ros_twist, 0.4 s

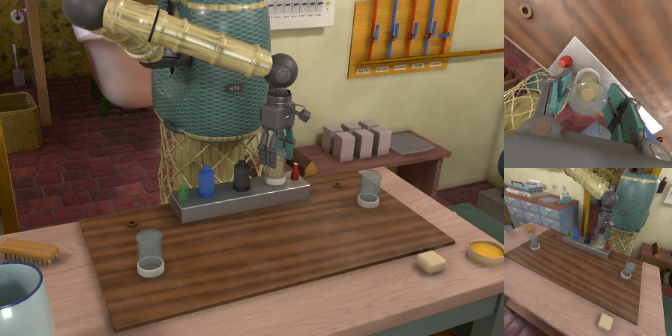R 620 -10 134, 1 0 -100, 54 -84 0, 64. Camera 1878 -522 731, -85 30 -42, 32 95 3

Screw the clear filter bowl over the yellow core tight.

twist: {linear: {x: 0.000, y: 0.002, z: 0.000}, angular: {x: 0.00, y: 0.00, z: 0.12}}
gripper: {position: 0.064}
